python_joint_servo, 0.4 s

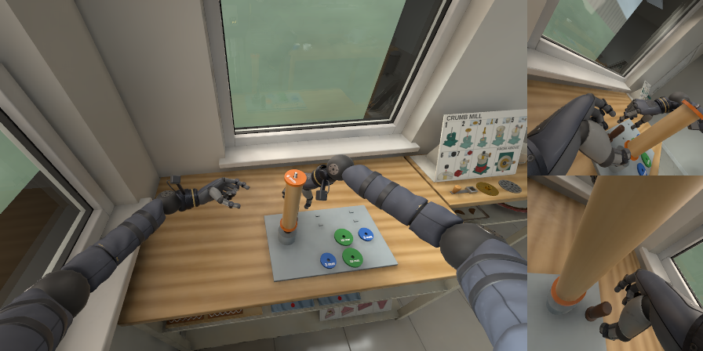R joints 53 34 -63 75 80 -53 -32, 606 -140 123, -1 0 -100, 50 86 0, 41, tips 15 9 124, 15 85 126, 6 44 74, -10 40 66, -22 39 59. L joints 40 28 -51 61 139 -49 -17, 586 48 191, -34 -93 -17, -94 34 0, 43, tips 15 -7 124, 15 -86 125, 6 -44 74, -10 -40 66, -21 -39 60. Torso joints 772. Base. Camera 132 -3 726, 71 -3 -70, -5 -100 0
right.servo_j([0.931, 0.601, -1.102, 1.303, 1.388, -0.933, -0.566])
right.gripper.move(0.041)
right.move_thumb(0.015, 0.009, 0.124)
right.move_index(0.015, 0.085, 0.126)
right.move_middle(0.006, 0.044, 0.074)
right.move_ring(-0.010, 0.040, 0.066)
right.move_little(-0.022, 0.039, 0.059)
left.servo_j([0.698, 0.491, -0.896, 1.064, 2.432, -0.863, -0.291])
left.gripper.move(0.043)
left.move_thumb(0.015, -0.007, 0.124)
left.move_index(0.015, -0.086, 0.125)
left.move_middle(0.006, -0.044, 0.074)
left.move_ring(-0.010, -0.040, 0.066)
left.move_little(-0.021, -0.039, 0.060)
torso.move(0.772)
base.move(0.000, 0.000, 0.000)

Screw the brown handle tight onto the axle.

right.servo_j([0.925, 0.598, -1.103, 1.299, 1.382, -0.925, -0.568])
right.move_index(0.015, 0.086, 0.126)
right.move_little(-0.021, 0.040, 0.059)
left.move_middle(0.006, -0.044, 0.073)
base.move(0.000, 0.000, 0.001)
